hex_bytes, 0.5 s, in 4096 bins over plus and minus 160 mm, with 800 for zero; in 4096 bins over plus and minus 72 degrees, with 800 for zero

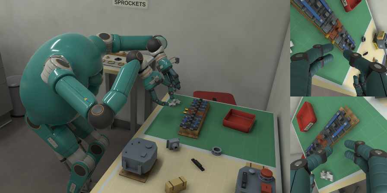R 114 541 1044, 64 77 -6, -69 54 -48, 22, tips 0 -20 145, 12 19 147, -12 19 147. L 166 533 1167, 49 71 -51, 16 -65 -75, 18, tips 0 17 145, 12 -18 146, -12 -18 146. Base. Camera 675, 1 45 89, 100 -2 0

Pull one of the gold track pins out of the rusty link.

800800800800800800D368008008008008008008008008007F36DAA88800800800DA580084B81B8007D68088007D6808804804801
